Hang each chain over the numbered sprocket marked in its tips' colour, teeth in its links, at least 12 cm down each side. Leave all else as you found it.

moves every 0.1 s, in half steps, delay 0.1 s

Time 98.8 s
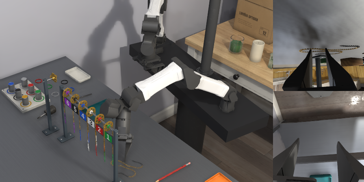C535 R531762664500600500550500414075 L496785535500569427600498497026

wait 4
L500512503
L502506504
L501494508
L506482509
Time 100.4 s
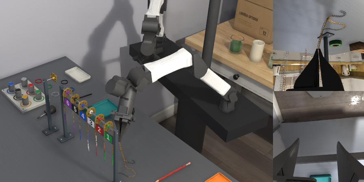C535 R531762664500600500550500414075 L493762541480568430597504477002

L468374551488556514500
L464374551484554516500
L460374550478552517500
L453374552476550517500
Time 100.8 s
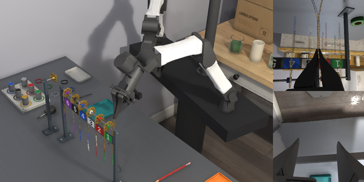C535 R531762664500600500550500414075 L487741549453560436584509447002

L452380554476548517500
L451390556474544516500
L456398552475540514500
L459406547477534515500
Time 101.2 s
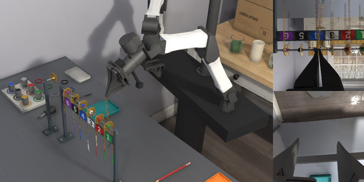C535 R531762664500600500550500414075 L479723558432547444566506425002

L471416538481528513500
L478430531484522513500
L485444521487514511500
L491458513491508509500
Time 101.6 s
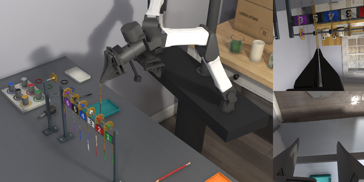C535 R531762664500600500550500414075 L474713564422539452553501415001

hold
L497476505
hold
hold
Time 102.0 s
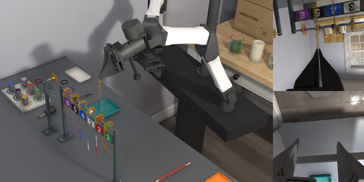C535 R531762664500600500550500414075 L474711565420537452551500414001

hold
hold
hold
hold
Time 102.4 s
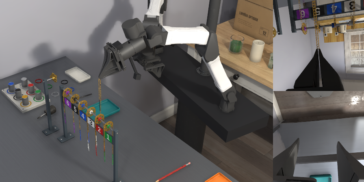C535 R531762664500600500550500414075 L474710565420536452551500414001

hold
hold
hold
hold
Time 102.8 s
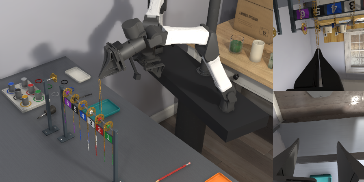C535 R531762664500600500550500414075 L474710565420536452551500414001

hold
hold
hold
hold
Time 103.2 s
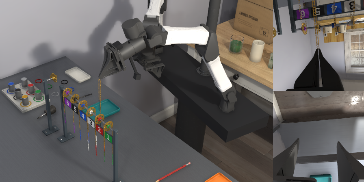C535 R531762664500600500550500414075 L474710565420536452551500414001

hold
L496488499497502505500
L490488493496502509500
L476476485490502517500
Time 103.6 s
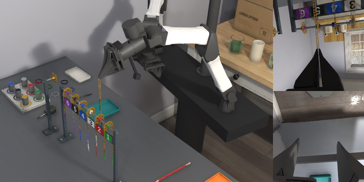C535 R531762664500600500550500414075 L473710565420535452551500414001

L465460477485502528500
L461440472478500538500
L460430467476500544500
L468424470474500547500
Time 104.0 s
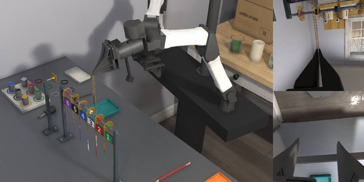C535 R531762664500600500550500414075 L467703562415517450550501414001

L474420471474500547500
L477430477473500545500
L480440481475500541500
L479450478477498535500
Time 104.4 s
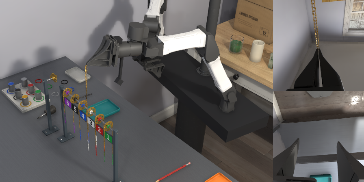C535 R531762664500600500550500414075 L463691557415485450550501414001

L474460474481498530500
L467476467485500524500
L462488463489500519500
L463498462491500516500
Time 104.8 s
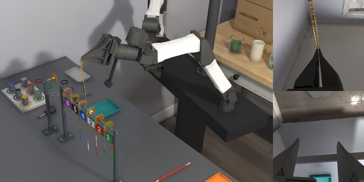C535 R531762664500600500550500414075 L458684553419466452550501414001

L467498467491500516500
L475500473491500513500
L484504481
L492516487500500500500
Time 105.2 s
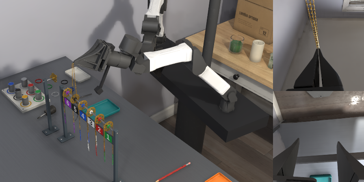C535 R531762664500600500550500414075 L452685547422458454550501414001

L496536492507500490500
L498558499512500484500
L501582506516500474500
L513586509518500471500
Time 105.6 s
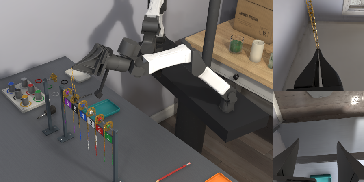C535 R531762664500600500550500414075 L452691547420464453550502414001

L522572521518500471500
L530554531517500473500
L532542538515500476500
L528532537510500483500
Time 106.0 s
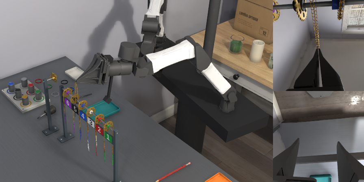C535 R531762664500600500550500414075 L455705550415484450551502414001

L518530530506500487500
L505530523
L498530516
L496524512
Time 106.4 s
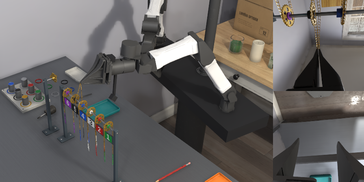C535 R531762664500600500550500414075 L457710555414491449551501414001

L497508508
L497498505
L498498503500500500500
hold
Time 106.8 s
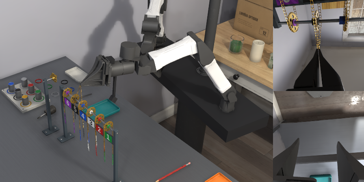C535 R531762664500600500550500414075 L457712556414492449551501414001

hold
hold
hold
hold
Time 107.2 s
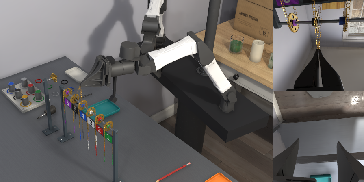C535 R531762664500600500550500414075 L457712556414493449551501414001

hold
hold
hold
hold
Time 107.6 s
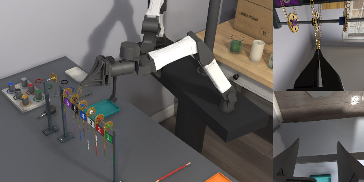C535 R531762664500600500550500414075 L457712556414493449551501414001

hold
hold
hold
hold
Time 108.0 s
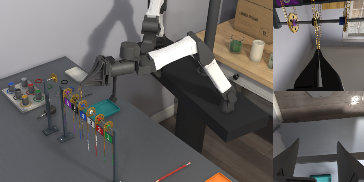C535 R531762664500600500550500414075 L457712556414493449551501414001

hold
hold
L495502497500498500500
L491504491
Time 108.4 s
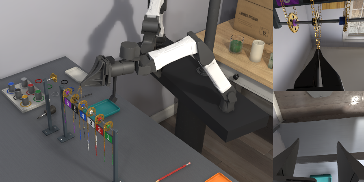C535 R531762664500600500550500414075 L457712556414493449551501414001

L486504492501498498500
L483504490501496498500
L480502486
L481502482498494499500
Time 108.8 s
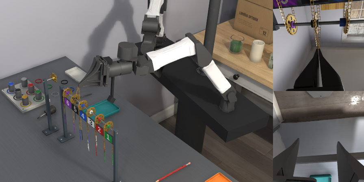C535 R531762664500600500550500414075 L455713554415493448552501415001

L479506485498494499500
L479510478498492499500
L478514479500494500500
L478516479500494500500
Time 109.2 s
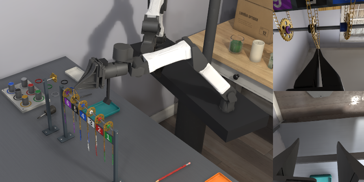C535 R531762664500600500550500414075 L451714551417494445555500417001

L476516485500494500500
L481516482499494502500
L487512484499494502500
L487510494
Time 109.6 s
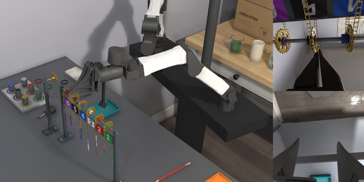C535 R531762664500600500550500414075 L448716548419494442558501419001

L493504493
hold
hold
hold
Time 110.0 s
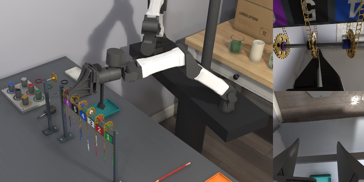C535 R531762664500600500550500414075 L447717547419493442559501419001

hold
hold
hold
hold
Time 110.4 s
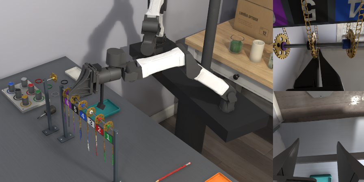C535 R531762664500600500550500414075 L447717547419493442559501419001

hold
hold
hold
hold
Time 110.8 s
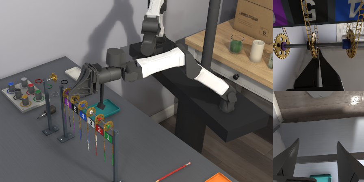C535 R531762664500600500550500414075 L447717547419493442559501419001

hold
hold
hold
hold
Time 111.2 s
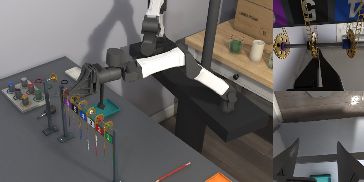C535 R531762664500600500550500414075 L447717547419493442559501419001

hold
hold
hold
hold
L498502499498498499513
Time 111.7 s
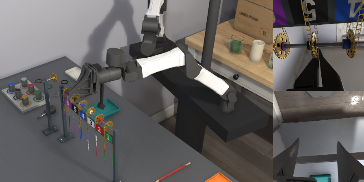C535 R531762664500600500550500414075 L447717547419493442559501419001

hold
hold
hold
L500502500
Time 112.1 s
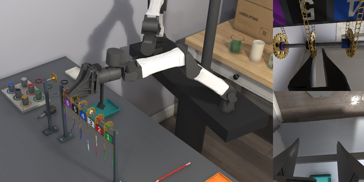C535 R531762664500600500550500414075 L447717547419493441559500419014

L502498504500500500500
L505492511
L514486515499500502500
L523478523
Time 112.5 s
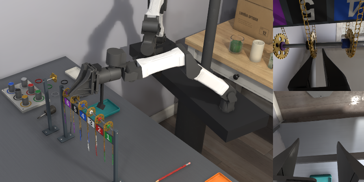C535 R531762664500600500550500414075 L447716548419493441559501419014

L534476532
L547476541500500500540
L560482547505500496540
L570492550510500490540
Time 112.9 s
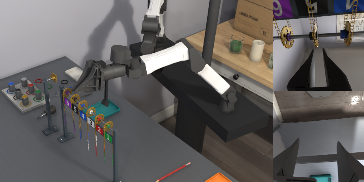C535 R531762664500600500550500414075 L452714552419493441559501419028

L581500548517500480525
L592508546524498470500
L604514547529496462500
L616520551533494457500
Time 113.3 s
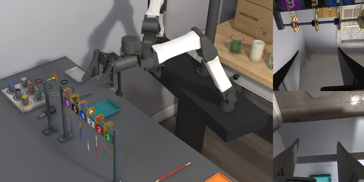C535 R531762664500600500550500414075 L464714560419505441559502419075

L628522554531494456500
L639522557531492456500
L649518557531490456500
L647512553529490459500
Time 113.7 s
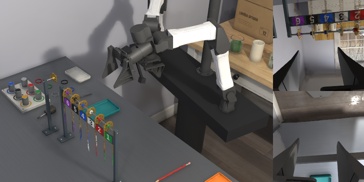C535 R531762664500600500550500414075 L485717569426535443562501421075

L636508547524492466500
L609502540519494474500
L575502529512494484500
L546504518507496490500
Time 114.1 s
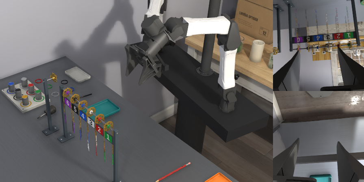C535 R531762664500600500550500414075 L507719576439558446566499425075

hold
hold
hold
hold
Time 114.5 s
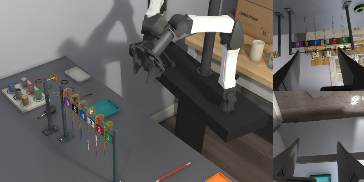C535 R531762664500600500550500414075 L512719578442562447567499426075

hold
hold
hold
hold
